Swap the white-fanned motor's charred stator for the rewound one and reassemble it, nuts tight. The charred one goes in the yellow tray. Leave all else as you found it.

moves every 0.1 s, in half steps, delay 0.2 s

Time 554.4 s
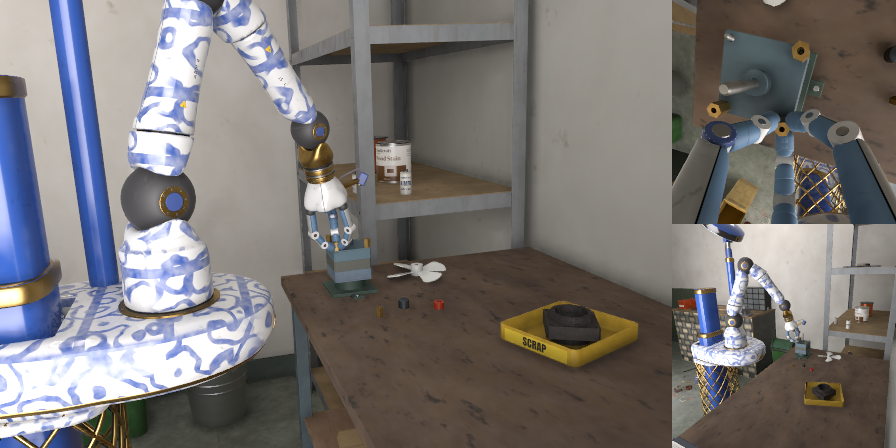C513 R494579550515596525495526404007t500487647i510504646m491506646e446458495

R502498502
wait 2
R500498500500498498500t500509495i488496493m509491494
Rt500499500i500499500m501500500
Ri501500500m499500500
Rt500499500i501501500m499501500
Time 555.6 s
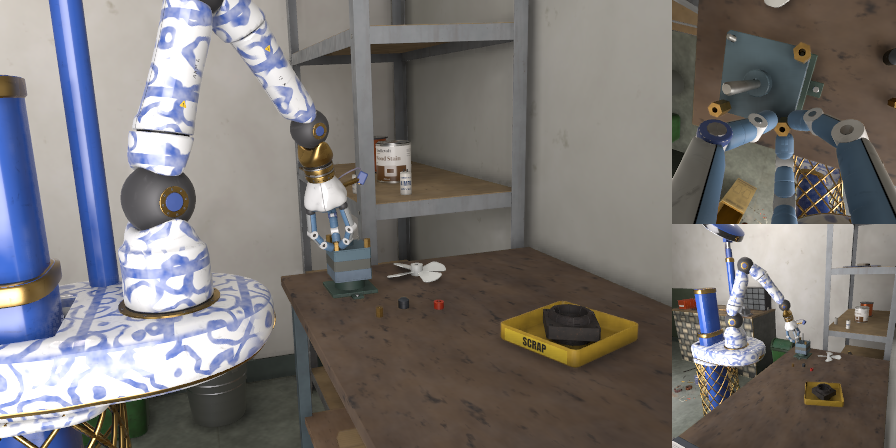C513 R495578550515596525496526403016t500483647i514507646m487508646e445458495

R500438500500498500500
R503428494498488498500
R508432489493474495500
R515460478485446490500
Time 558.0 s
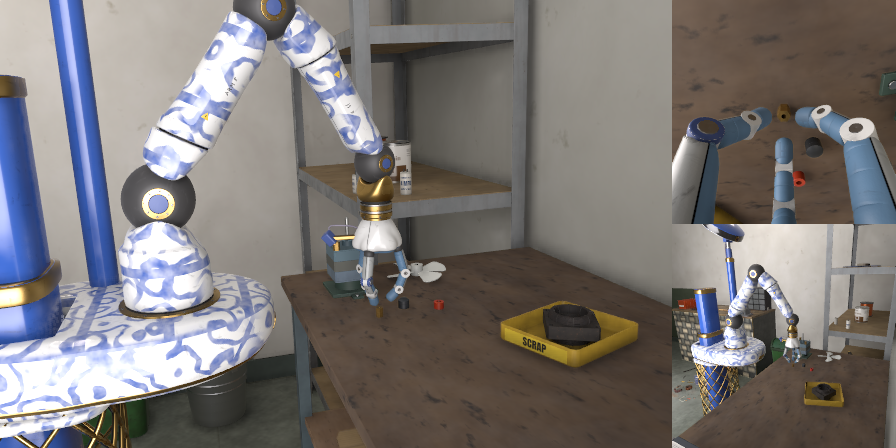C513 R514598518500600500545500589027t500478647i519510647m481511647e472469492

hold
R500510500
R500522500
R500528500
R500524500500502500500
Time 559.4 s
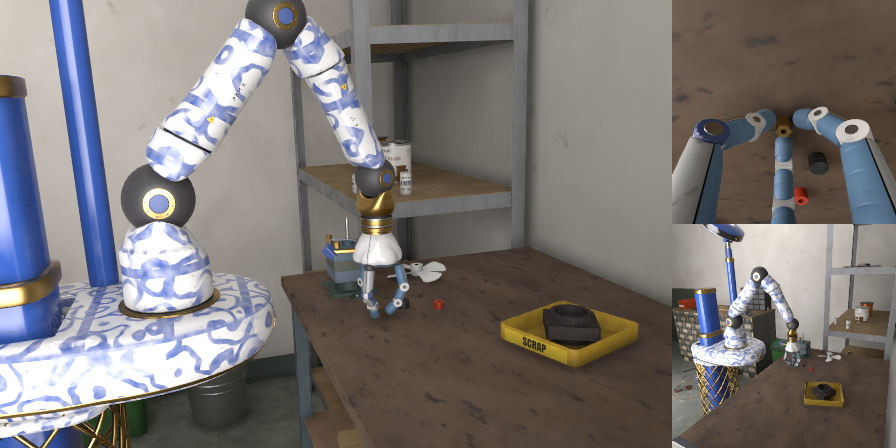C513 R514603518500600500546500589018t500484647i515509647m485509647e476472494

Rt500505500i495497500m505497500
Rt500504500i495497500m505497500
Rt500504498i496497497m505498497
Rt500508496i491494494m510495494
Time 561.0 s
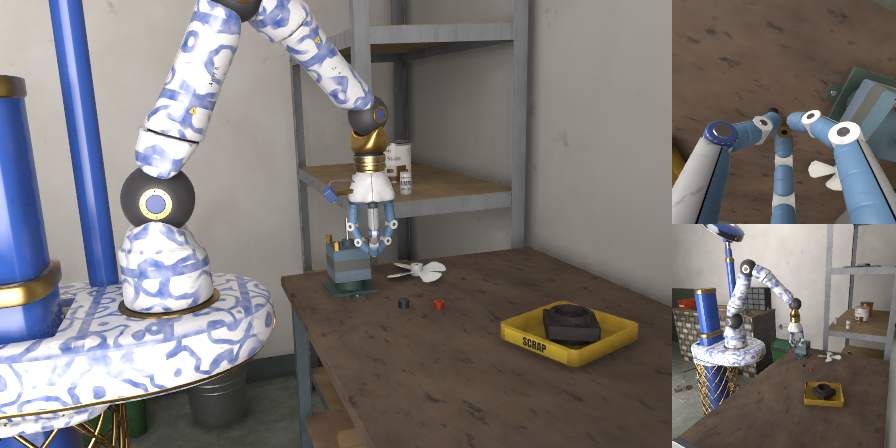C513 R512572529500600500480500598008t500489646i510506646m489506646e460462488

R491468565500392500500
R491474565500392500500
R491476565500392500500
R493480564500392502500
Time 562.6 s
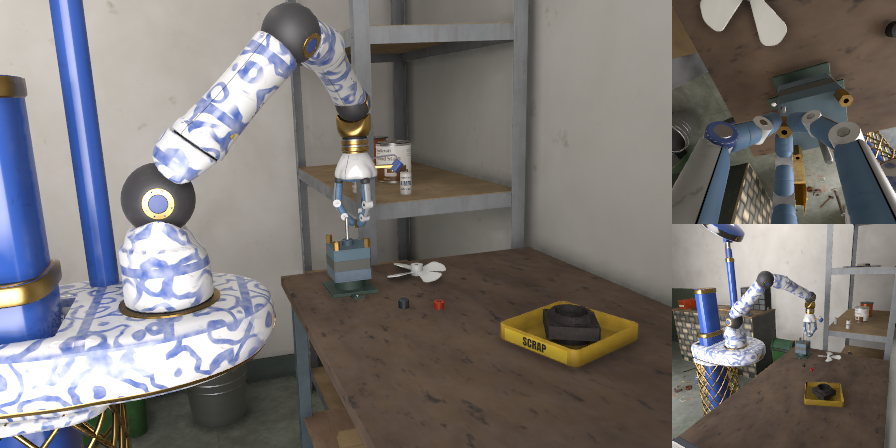C513 R507573571500600500447500415008t500489646i510506646m489506646e482478500

hold
hold
R500508502
R500516502
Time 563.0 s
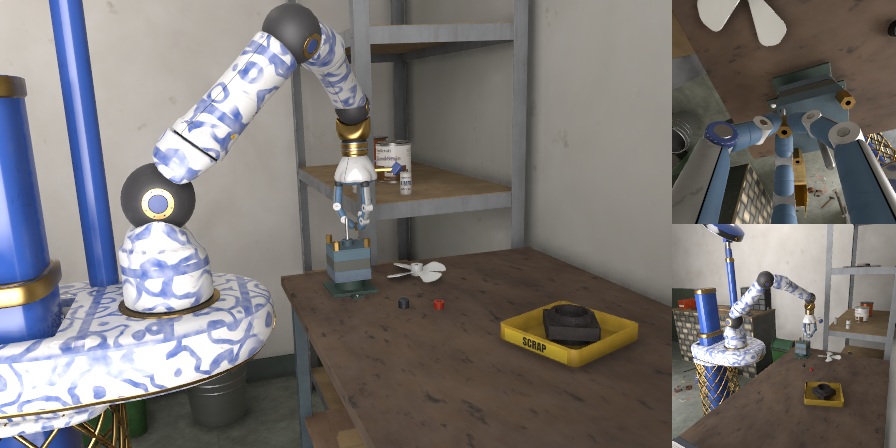C513 R507573571500600500447500415008t500489646i510506646m489506646e481478500

R500518502
R500516500
R500514498
R500512498
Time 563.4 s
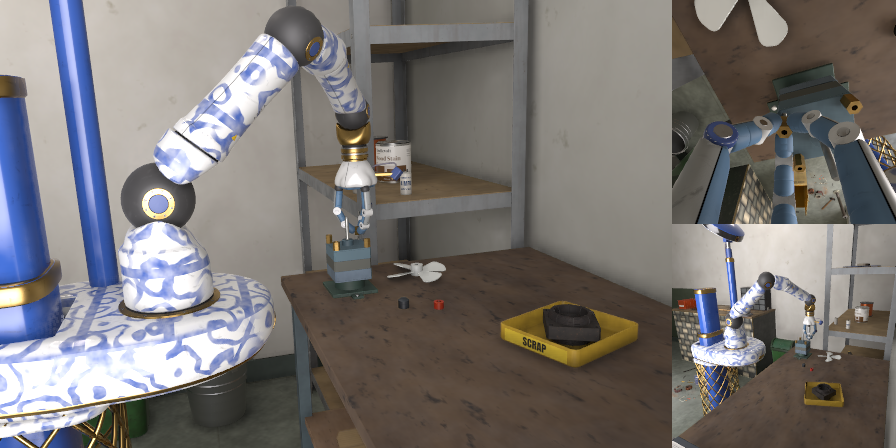C513 R507576571500600500447500415008t500489646i510506646m489506646e483480501

R500506500
hold
hold
R500500500489526505500
R502500502480552509500
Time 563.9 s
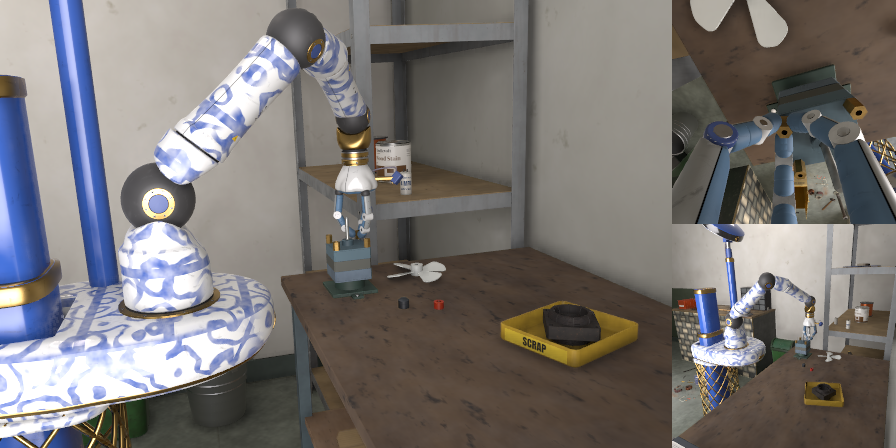C513 R507578571500600500447500415008t500489646i510506646m489506646e483480501

R501500504475564508500
R502500502473564506500i486493492m512491492
R501500504469564502500
R502500502470568500500
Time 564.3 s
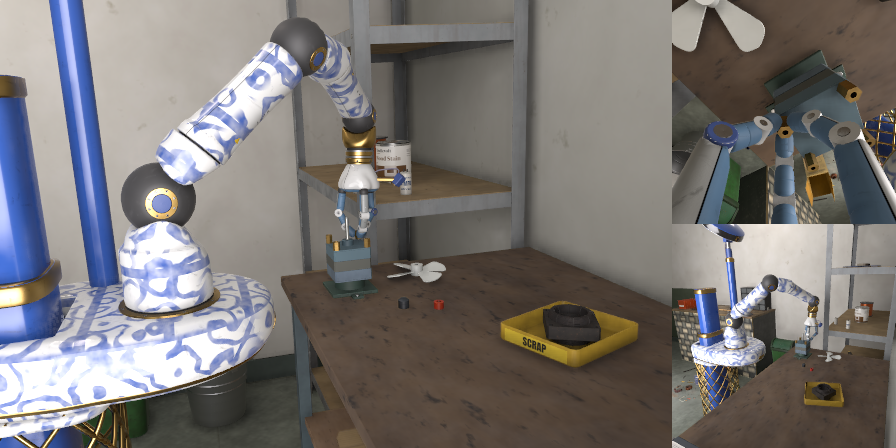C513 R507578571492599487421486441008t500489646i511506646m489506646e484485510

R500498502475586488500
R498498500479604477500
R498498500482614469500
R498498500482616469500
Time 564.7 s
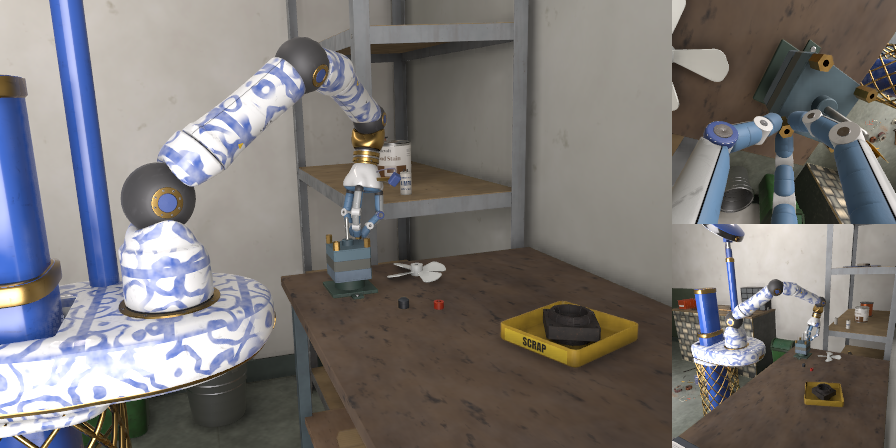C513 R507578571485596475401484497008t500489646i511506647m490506646e482489518

R498498500482616469500i484493491m511492494
R500498502482616469500
R500498502480618469500
R500500502482618471500
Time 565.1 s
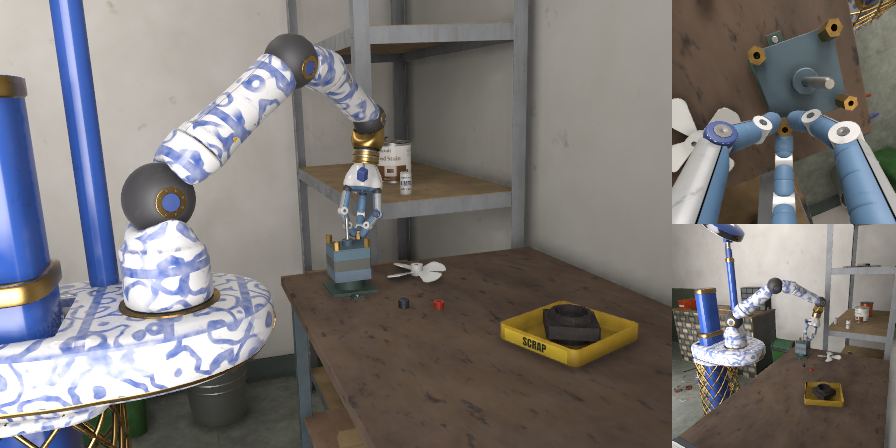C513 R507578571485596475432508573008t500488647i511505647m490506645e477487522

R500500500482618469500
R500500500482616469500i485495492m509493495
R500500502480616469500
R500498500480618469500
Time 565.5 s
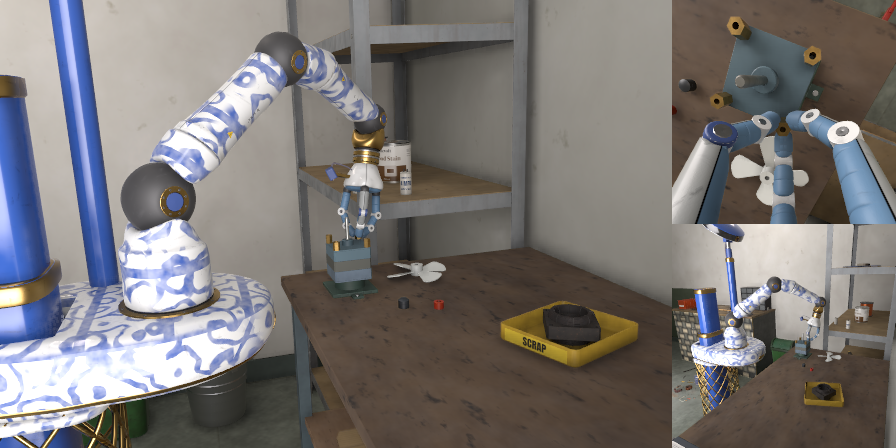C513 R507578571485596475514527595008t500487647i511505646m490505646e472486525

R500500500482618469500t500513493i487496493m511493494
R502500500482616469500
R502500500482616469500t500513493i489495494m513493493
R502500500480616469500
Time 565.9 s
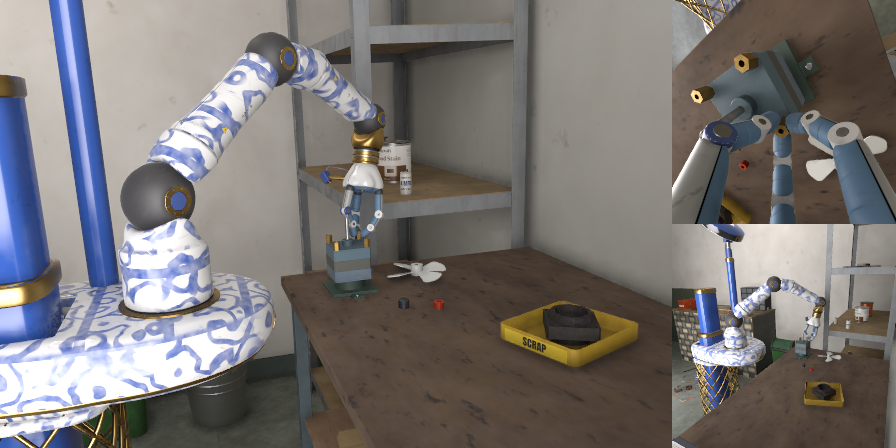C513 R507578571485596475585525546008t500487647i509505645m488505647e468486529

R500500498480616469500
R500500498482616469500i490494495m514492491
R500500498482616469500
R500500498480616469500
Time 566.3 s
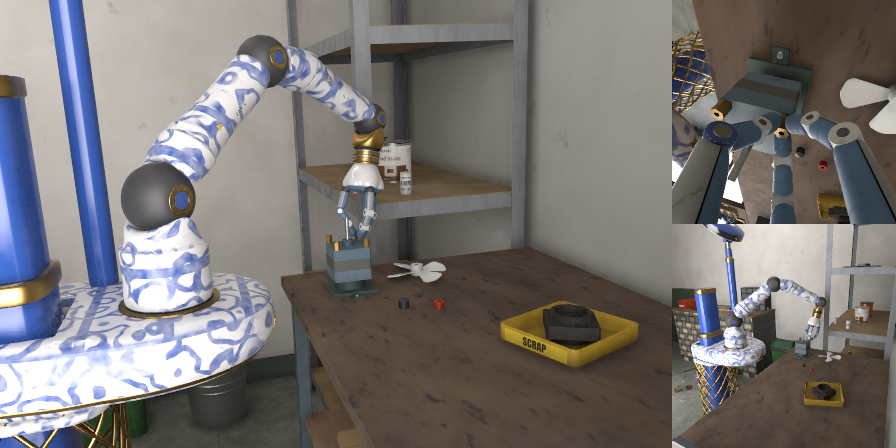C513 R507578571485596475593505463008t500488646i509506645m488506647e463487533

R500500498480616469500
R500500498482610471500
R500500498488570482500m514490490
R500500498495526493500
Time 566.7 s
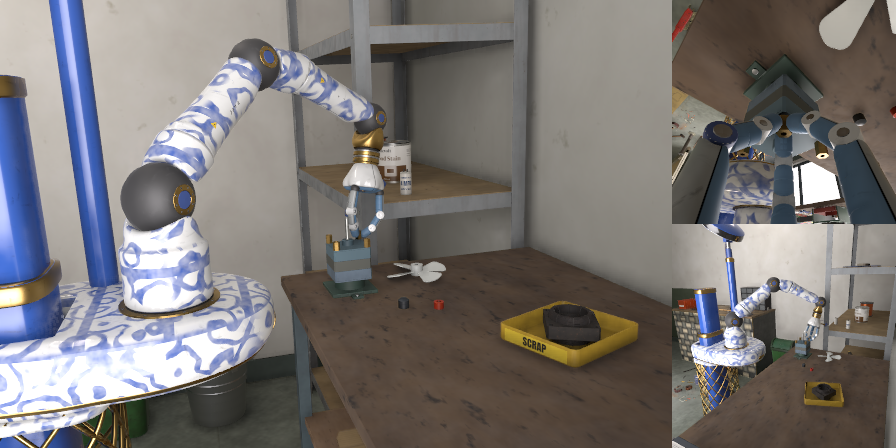C513 R507578571485596475532481407008t500489646i510506646m488507647e459488537

hold
hold
Rt500508496i491495495m511492493
R500500498500498502500t500503499i497498498m504497498
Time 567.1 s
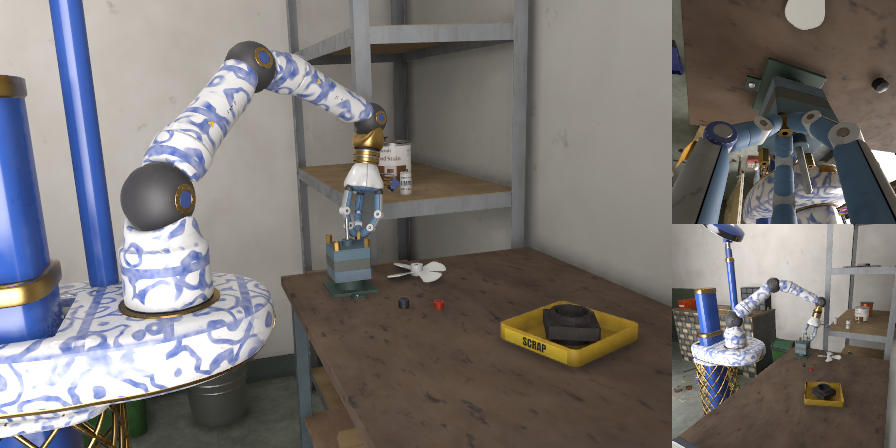C513 R507578571485596475511476403008t500489646i510506646m488507647e458488538

Rt500499500i501500500m499500500
R500500498502490502500t500499500i501501500m499501500
R500500500508452511500t500498500i502501500m499501500
R500500500513412522500t500498500i502501500m498501500
R500500500516392529500t500495500i505502500m496503500
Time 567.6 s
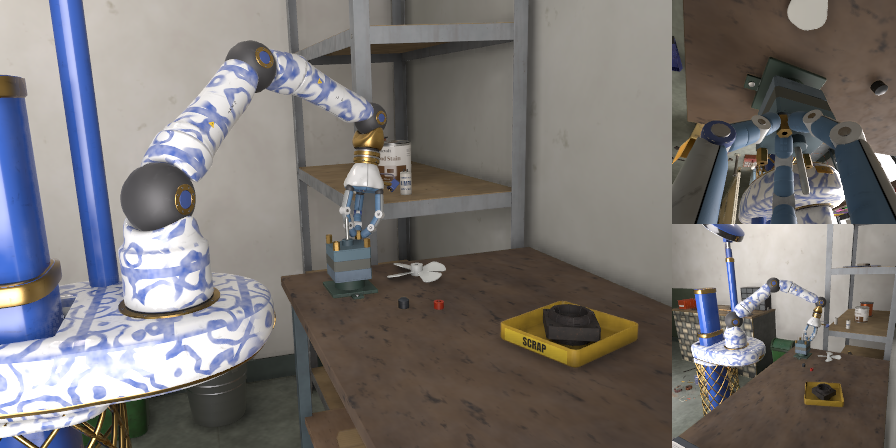C513 R507578571485596475526480406012t500487646i512507647m486508648e459488537

R500500500518386531500t500494500m497502499
R500500500518386531500t500495500
R500500500518386531500t500498500m500500499
R500498502518388531500e516498484
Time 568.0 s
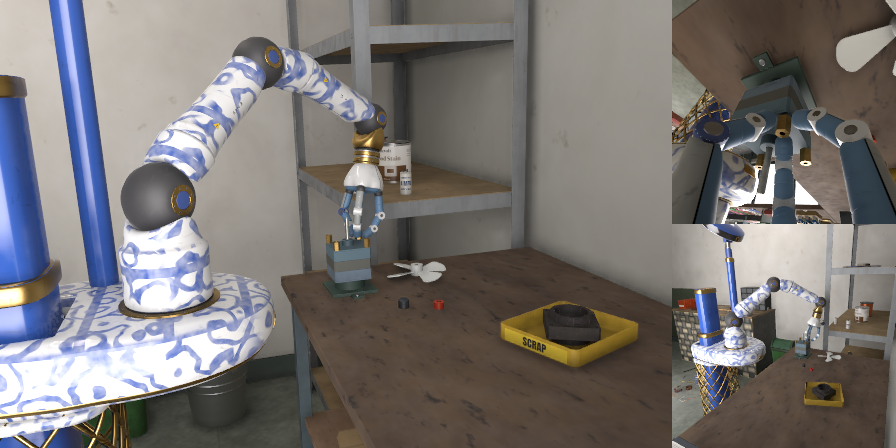C513 R507578571485596475589502454022t500481646i516509647m483510647e464487533

R500498500518388529500
R498500500518388529500
R498500500518386531500
R500500500518386531500
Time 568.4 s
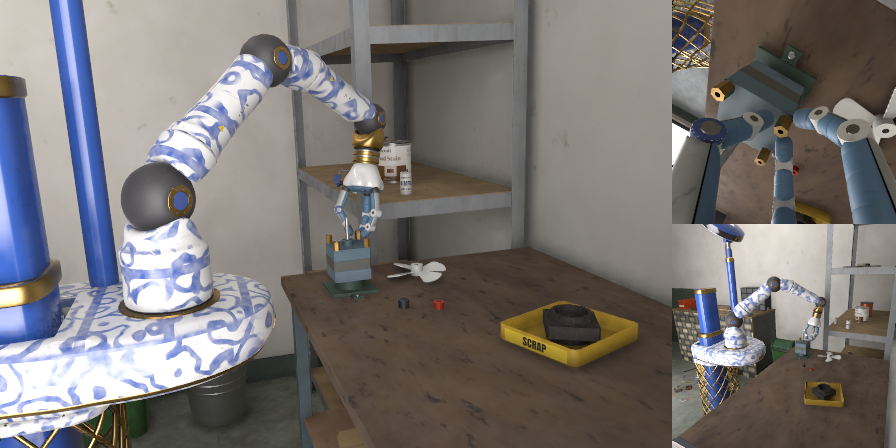C513 R507578571485596475591523535022t500481646i516509647m483510647e468486530

R500498500518388531500
R498498500518388531500
R500500498518386531500
R500500498518386531500
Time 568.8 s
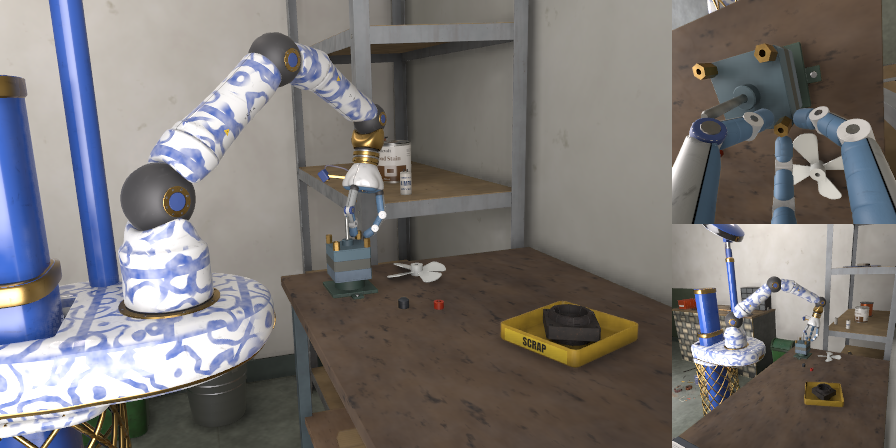C513 R507578571485596475529528591022t500481646i516509647m483510646e472486526

R500500498518386529500
R500500500518386529500
R500500500516388531500
R500500500516386531500
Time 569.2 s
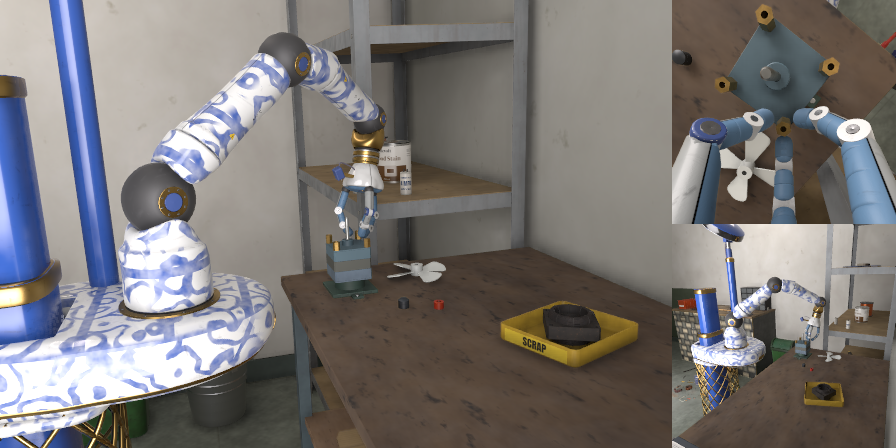C513 R507578571485596475446513583022t500481646i516509647m483510646e477487522

R500500498518386531500
R500498498518386531500
R500500500518388531500
R500500500518388529500
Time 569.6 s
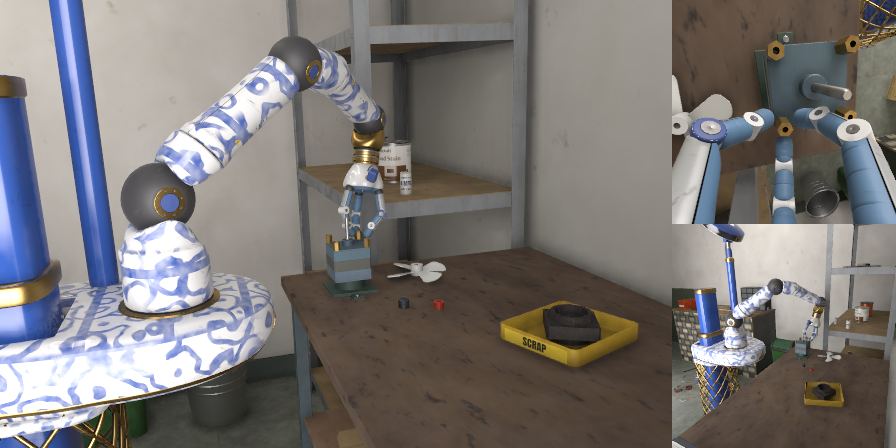C513 R507578571485595475402489516022t500481646i516509647m483510646e482490519

R500500500518394529500
R500498500512432518500
R500500500
R498500500500496500500
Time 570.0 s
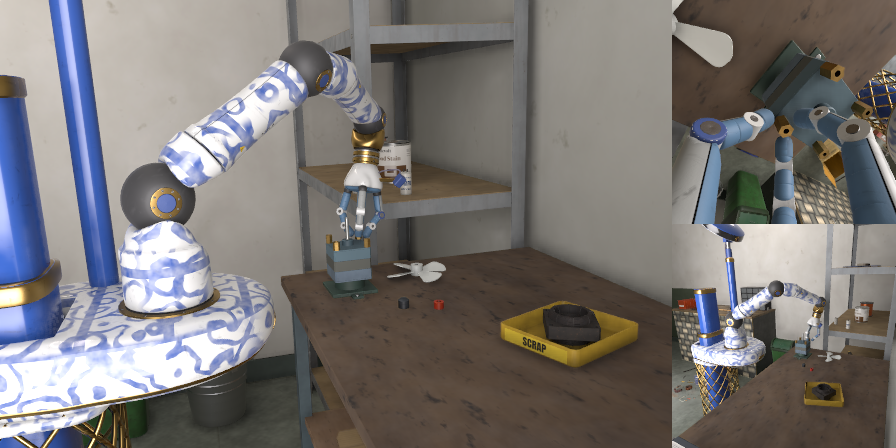C513 R507578571485596475419474448022t500481646i516509647m483510646e486492516

hold
Rt500502500i497499500m502499500
R500500500500502500500t500505500i495498500m504498500
hold
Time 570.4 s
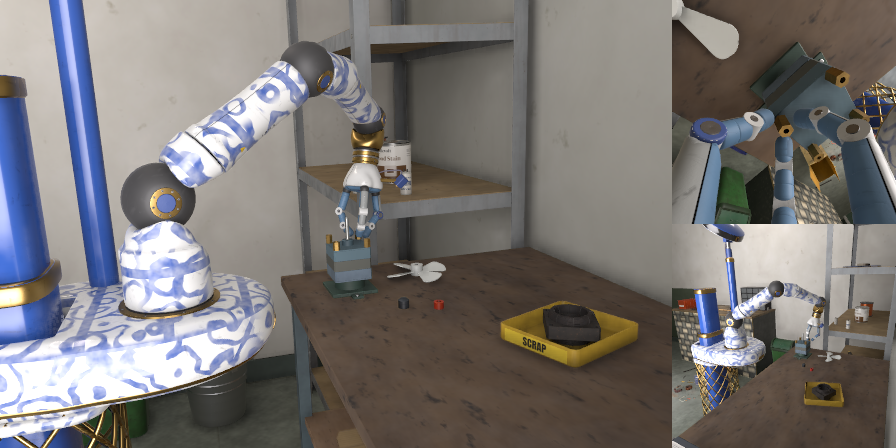C513 R507578571485596475420474447022t500481646i516509647m484509646e486492516

R500500498500502500500t500505500i495497500m504498500
R500500498498510498500t500505500i495497500m504497500
R500498500492548487500i495497500m504497500
R500498500485590476500t500501500i498499499m501499500
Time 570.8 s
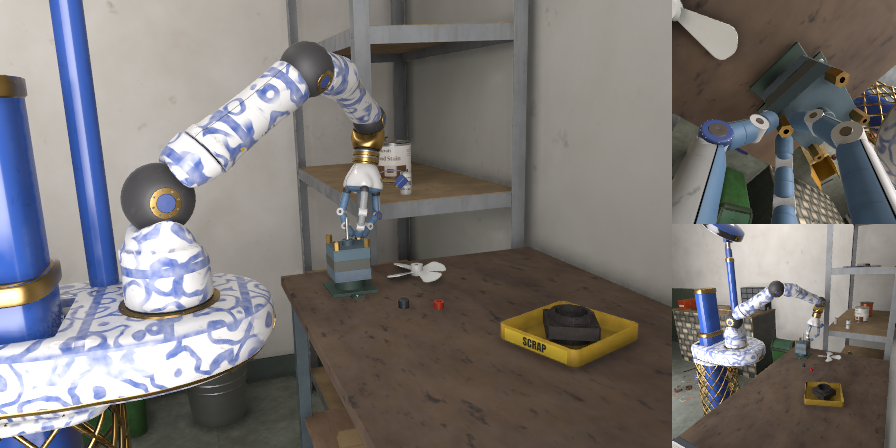C513 R507578571485596475418474450012t500486647i511507647m488507647e486492516

R498500500484612469500t500504498i493496496m506497497
R498500500482616469500t500508495i487493492m510494493
R500500502482618469500t500511494i484492490m513492491
R500500502482618469500
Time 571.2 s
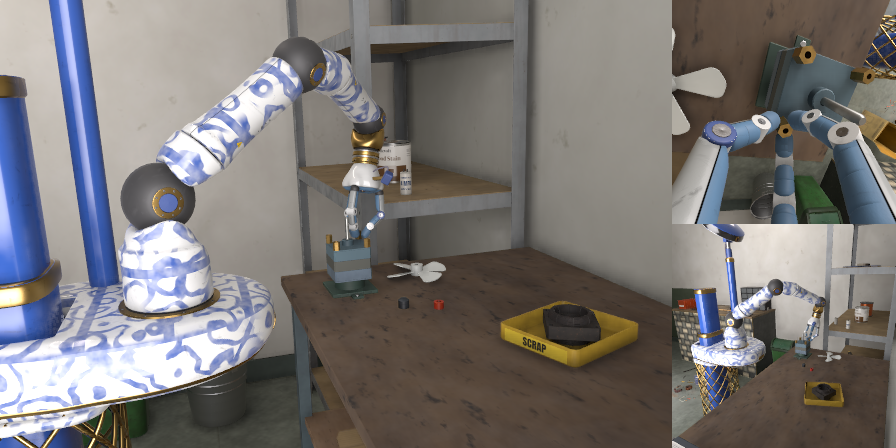C513 R507578571485596475403490521009t500487647i511506647m489507646e481489519

R500498500482616469500m511493494
R500498500482616469500
R500498500480616469500i485494491
R500498500480616469500t500511494i485495492m510492494
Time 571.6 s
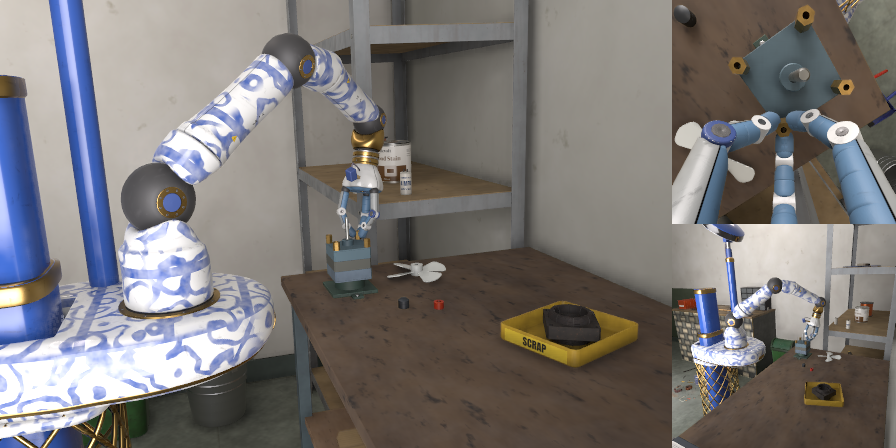C513 R507578571485596475453515587008t500487647i511504646m490506646e477487522

R500498500482616469500
R500498500482616469500
R502498500482618469500
R502500500480618469500
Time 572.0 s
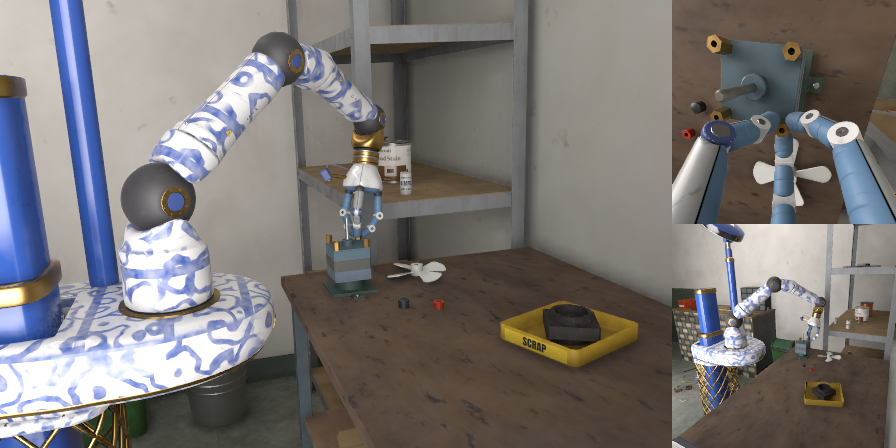C513 R507578571485596475538529588008t500487647i510505646m489506646e472486526

R500500500480616469500i488495494m512493493
R500500500482616469500
R500500498482616469500
R500500498482618469500
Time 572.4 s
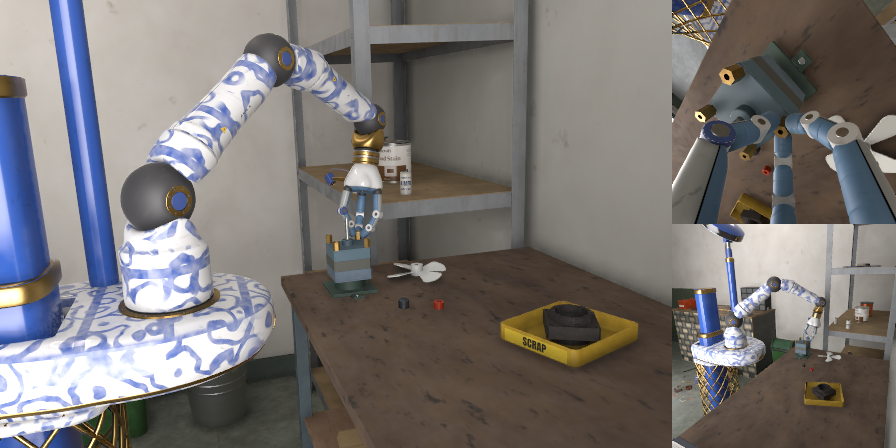C513 R507579571485596475595521524008t500487646i509505645m488506647e467486530

R500500498480616471500m513491491
R500500498480616471500
R500500498480616469500
R500500498480616469500
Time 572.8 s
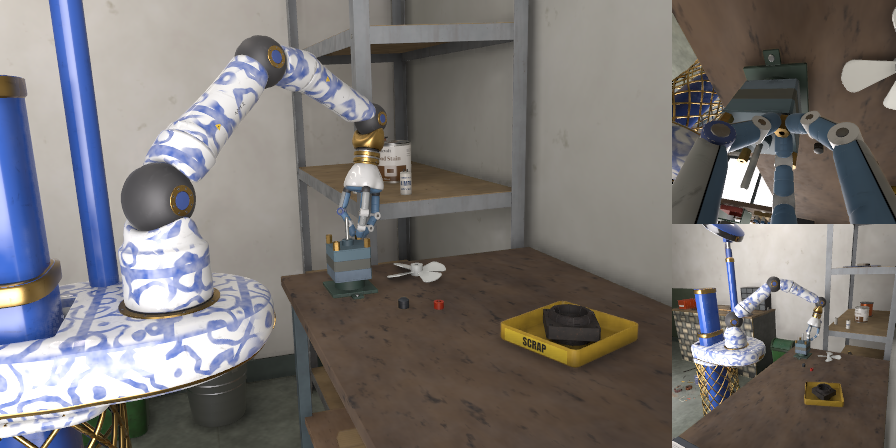C513 R507578571484596475581498442008t500488646i509505646m488506647e463487534

R500500500480618469500e472510524
R500500500482610471500
R498500500488570482500
Rt500508496i488493493m515490490
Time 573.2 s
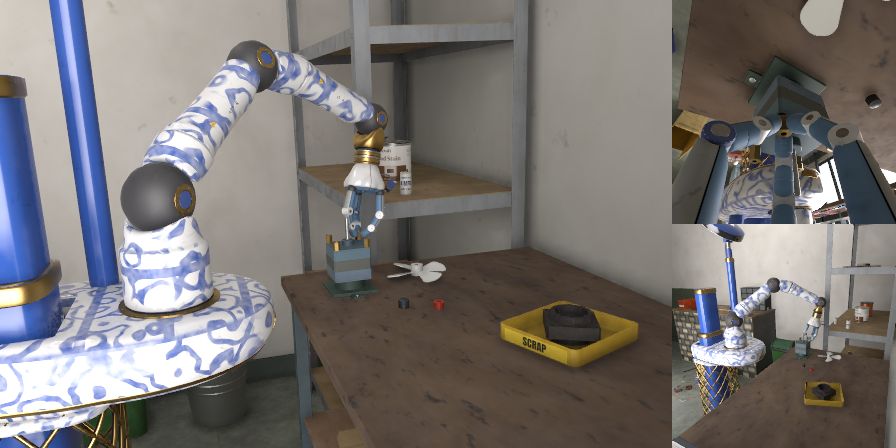C513 R507578571485596475508476403008t500489645i509506646m488507647e458489538

Rt500507497i489494494m512491492
Rt500505498i491495495m510492493
Rt500504499i493496497m508494496
Rt500501500i498499499m503498499
R500500500500498500500t500500499i501500500m499500500
Rt500499500i501500500m499501500
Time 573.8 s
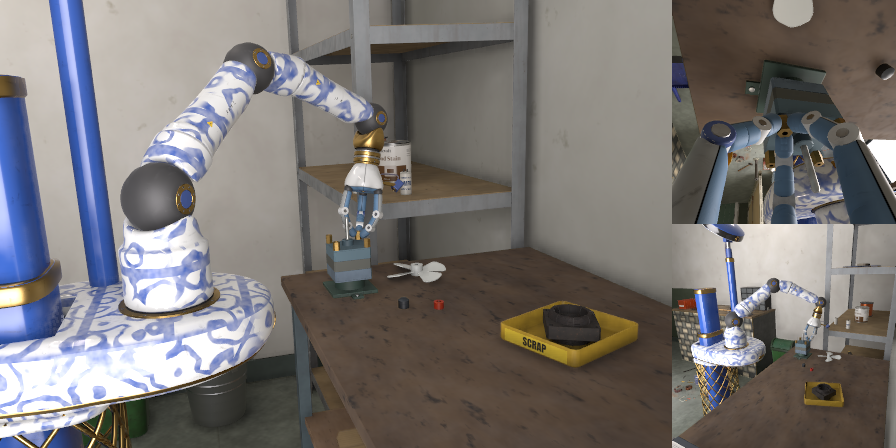C513 R507578571485596475497475403009t500489646i510507647m488507647e458489539

R500500498502492502500t500498499i501501499m499501499
R500500498506454511500t500497500i502501499m498501499
R500500500513412522500t500496500i503502500m497502500
R500500500518390529500i503502500
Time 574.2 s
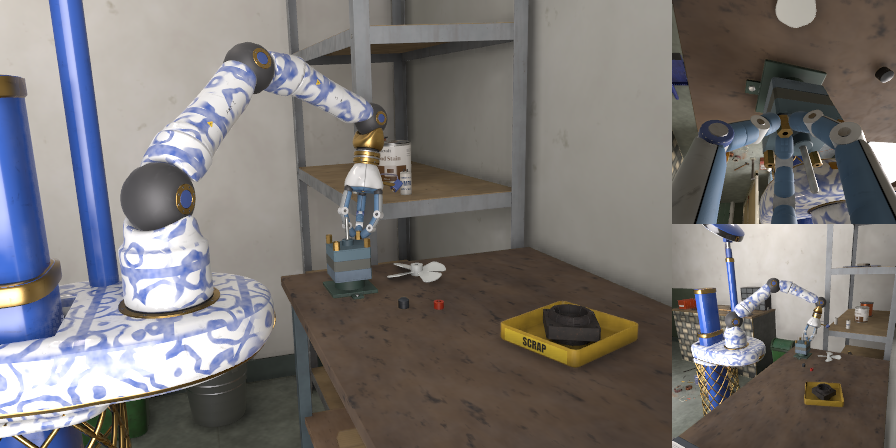C513 R507578571485596475512477403013t500486645i512508647m486508647e458489538

R500500500518386531500i503502500m498501500
R500498500518388529500t500499501i503501500
R500498502518388529500t500498501
R500500500518386531500
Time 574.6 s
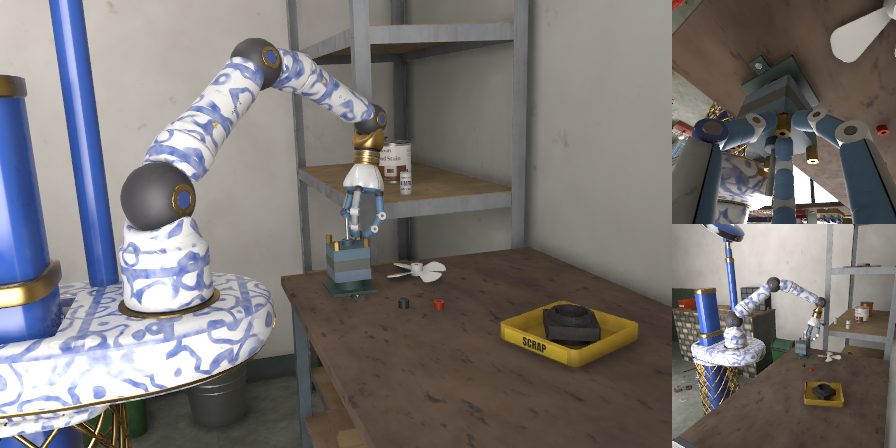C513 R507579571485596475581497442020t500483645i515510646m484510647e463487534

R500500500518386531500
R500500500518388531500
R498500500518386531500t500499500
R498500500518386529500
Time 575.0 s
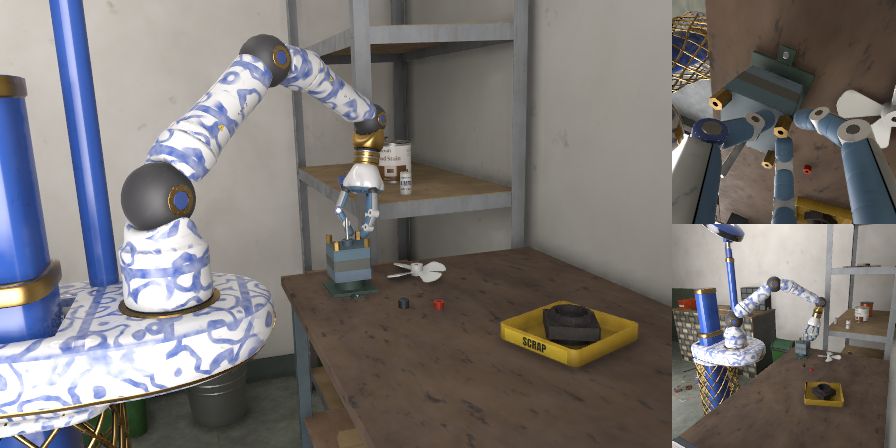C513 R507579571485596475595521522022t500482646i516510647m483510647e467486530

R500498498518386529500
R500498498518388531500
R500500500518388531500
R500500500518388531500
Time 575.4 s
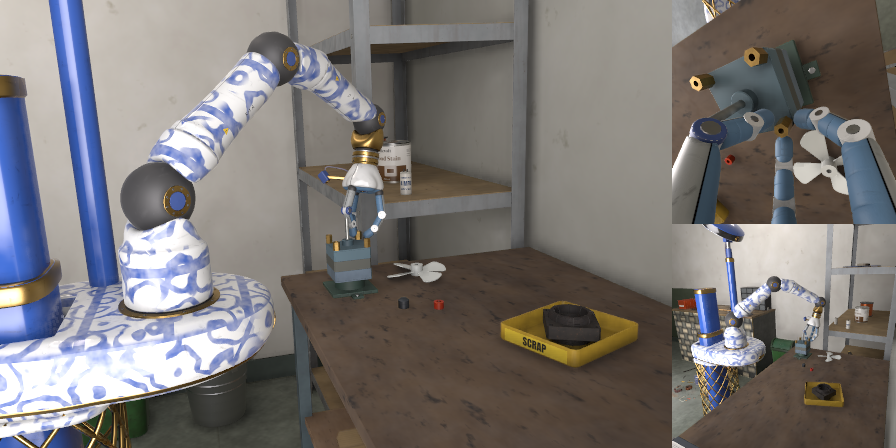C513 R507578571485596475542529586022t500481646i516510647m483510647e472486526

R498500500518386531500
R500500498518386529500
R500500498518386529500
R500498500516388531500
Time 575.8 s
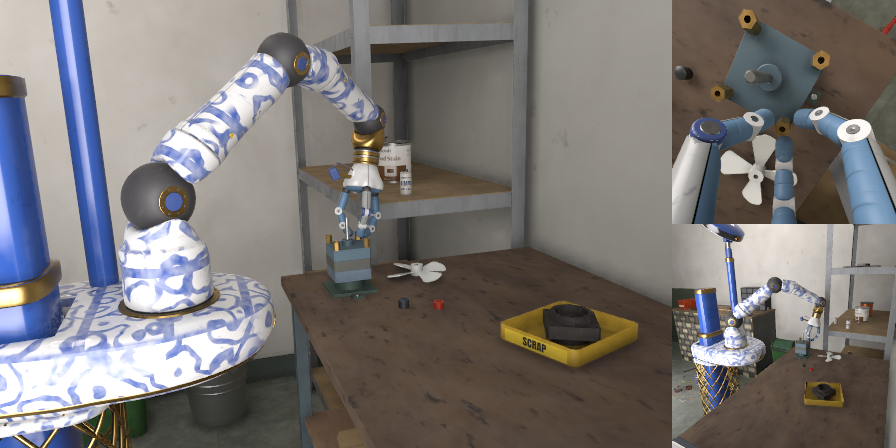C513 R507578571485596475458517589022t500481646i516510647m483510647e477487522

R500498500516388531500
R500500500518386531500
R498500498518386531500
R500500498518386529500
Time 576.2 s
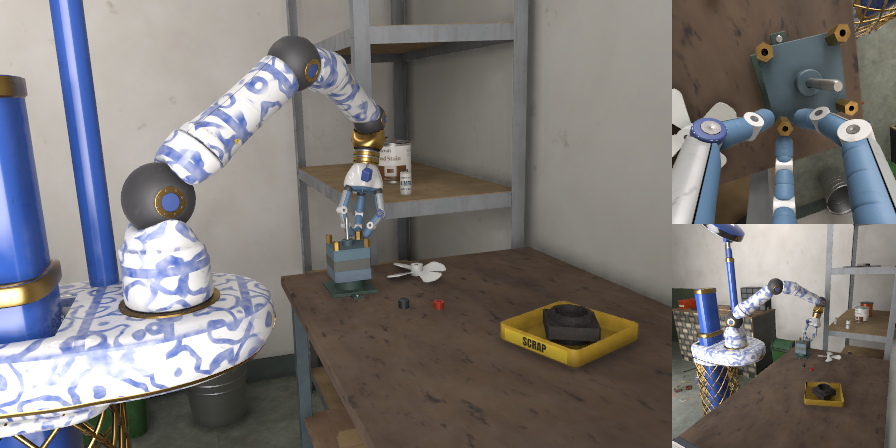C513 R507578571485596475405493530022t500481646i516510647m483510647e481489519

R500500500516394527500
R500500500512434518500
R500500500505474507500
R500500500500496502500
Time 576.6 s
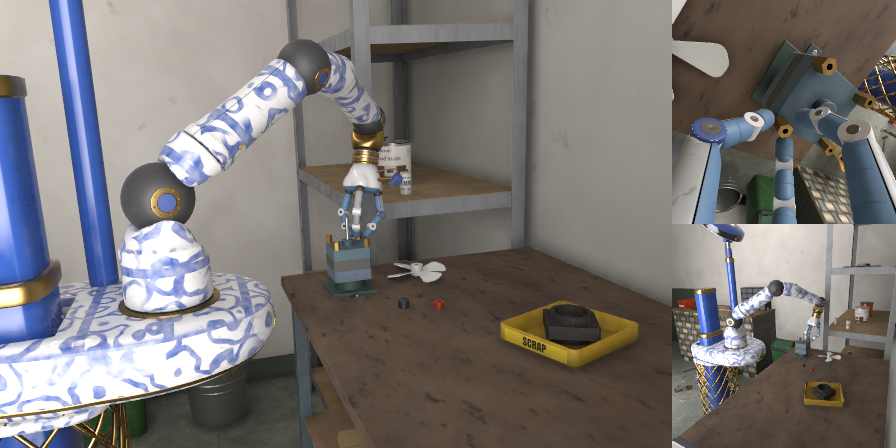C513 R507578571485596475411476461022t500481646i516510647m483510647e485491516

hold
hold
hold
hold
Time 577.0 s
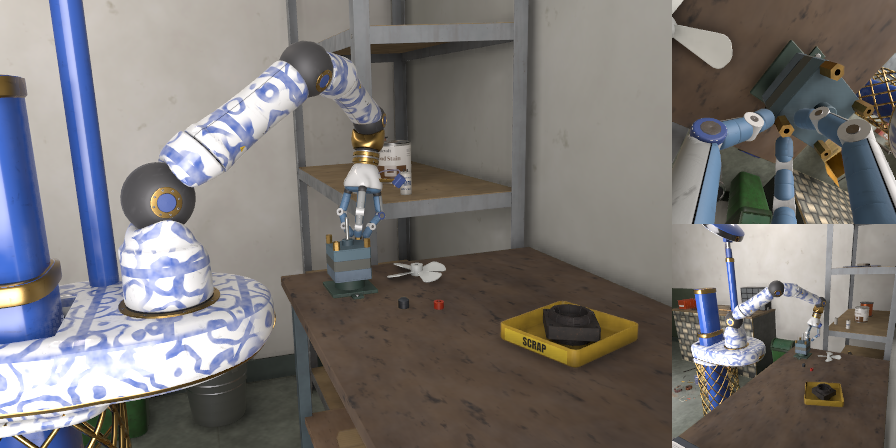C513 R507578571485596475412475459022t500481646i516510647m483510647e485491516

hold
R500500498
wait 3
R500500500500502500500t500504500i496497500m504497500
hold
R500500500500502498500t500504500i495497500m504497500
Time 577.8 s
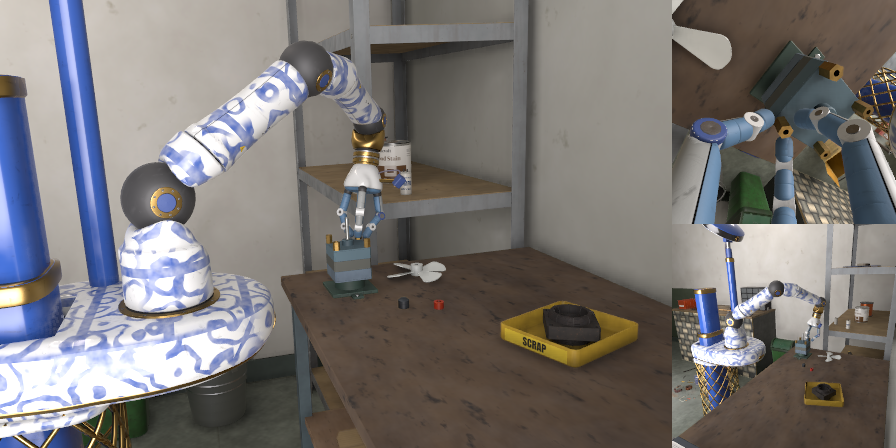C513 R507578571485596475412475459022t500481646i516510647m483510647e485491516

R498500500499508496500t500504500i495497500m505497500
R498498500494548487500t500504500i495497500m505498500
R500498500487590476500t500504501i495497500m505498500
R500500500482612471500t500502499i496498498m503498498
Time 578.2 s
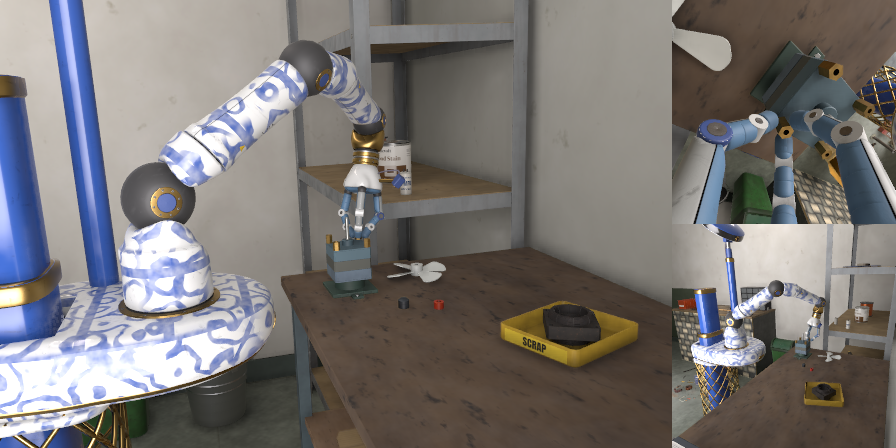C513 R507579571485596475409477466012t500486647i512507647m488507647e484490516

R500500500482616469500t500506496i490495494m508494494
R500500500482616469500t500510494i485493490m513491491
R500500500482616469500t500511494i484493490m513491491
R500498500482616469500t500510495
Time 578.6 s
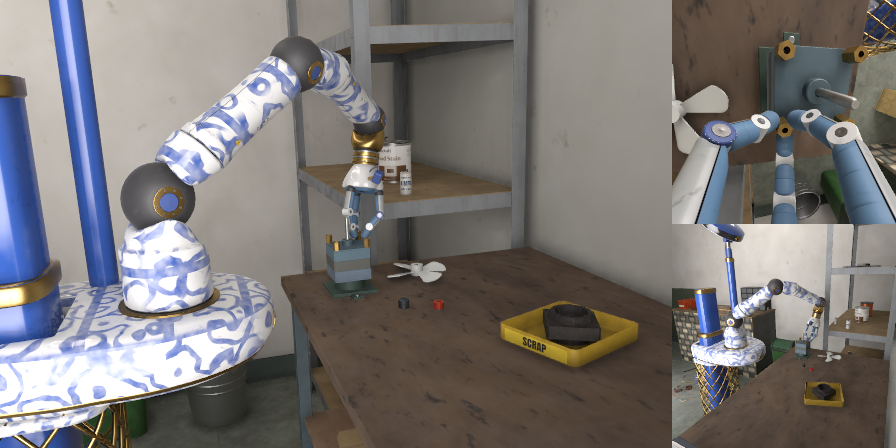C513 R507579571485596475411498545009t500487646i511505647m489507647e480488520

R500498500482618469500i486494492m512491493
R500498500480618469500
R500498500480616469500
R500498500482616469500
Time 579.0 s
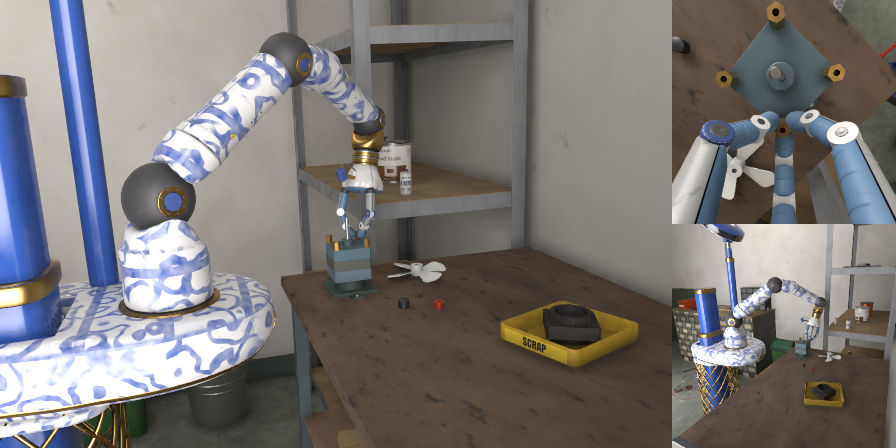C513 R507579571485596475477521595008t500487646i510505646m490506646e475487524

R500498498482616469500
R500498498482616471500
R500500500480616471500
R500500498480618469500t500511494i488495494m513491492
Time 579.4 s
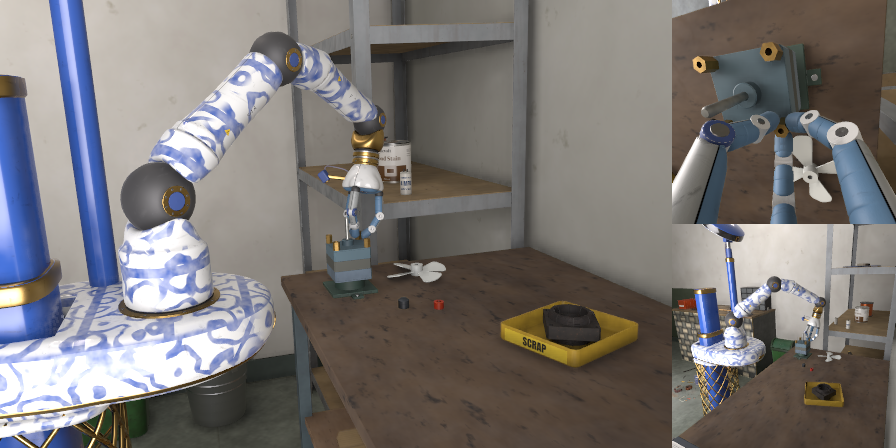C513 R507579571485596475560529575008t500486647i509505646m489506647e470486528

R500500498480616469500
R500500498482616469500
R500500498482616469500
R498500498480616469500i489495495m514490491e472506524
